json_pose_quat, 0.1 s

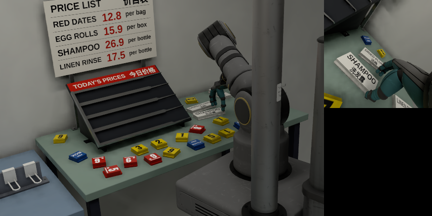R 510 -367 31, 3 -1 -100, 95 -30 3, 53, tips 12 7 105, 18 72 106, 3 73 105. Base. Camera -465 758 574, 71 -61 -34, -67 -74 -7
{"arm": {"position": [0.510, -0.367, 0.031], "rotation": [0.013, 0.806, 0.591, 0.007], "gripper": 0.053, "thumb": [0.012, 0.007, 0.105], "index": [0.018, 0.072, 0.106], "middle": [0.003, 0.073, 0.105]}, "base": [0.000, 0.000, 0.000]}

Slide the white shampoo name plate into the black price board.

{"arm": {"position": [0.511, -0.367, 0.028], "thumb": [0.012, 0.008, 0.105], "index": [0.018, 0.071, 0.106], "middle": [0.003, 0.071, 0.105]}}
